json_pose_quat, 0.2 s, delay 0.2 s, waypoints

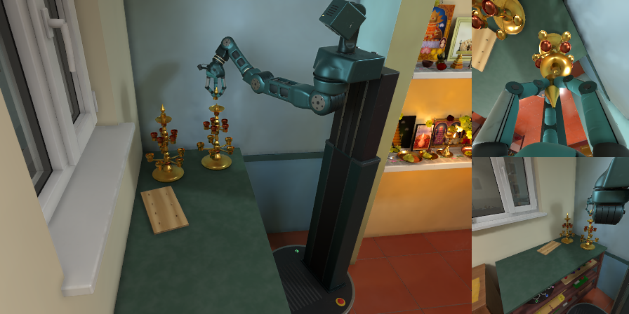R 298 -555 415, 1 0 -100, -99 -10 -1, 11, tips 0 -11 151, 14 8 152, -13 7 152. Base. Camera 947 925 1019, -40 -76 -51, -89 45 3
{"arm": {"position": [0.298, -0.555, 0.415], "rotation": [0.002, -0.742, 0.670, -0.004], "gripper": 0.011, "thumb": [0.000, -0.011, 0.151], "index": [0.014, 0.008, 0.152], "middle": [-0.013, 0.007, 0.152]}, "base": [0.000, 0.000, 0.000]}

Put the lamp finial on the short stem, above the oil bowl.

{"arm": {"position": [0.285, -0.562, 0.403], "rotation": [-0.001, -0.744, 0.668, 0.001], "gripper": 0.000, "thumb": [0.000, -0.005, 0.148], "index": [0.005, 0.003, 0.146], "middle": [-0.002, 0.001, 0.146]}}
